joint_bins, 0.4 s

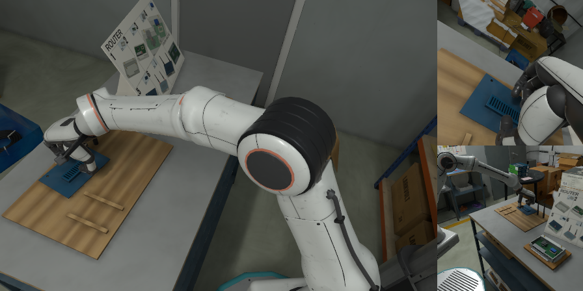R joints 39 30 89 1 28 -20, 645 -425 41, 0 -1 -100, 84 -54 1, 24, tips 24 35 155, 24 101 157, 3 61 104, -16 57 94, -31 56 84. Torso joints 438. Camera 360 102 726, -14 -66 -74, -99 8 11

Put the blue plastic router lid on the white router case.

129 128 128 129 128 126 46 128 128 128 128 128 128 128 128 128 128 128 128 128 128 128 128
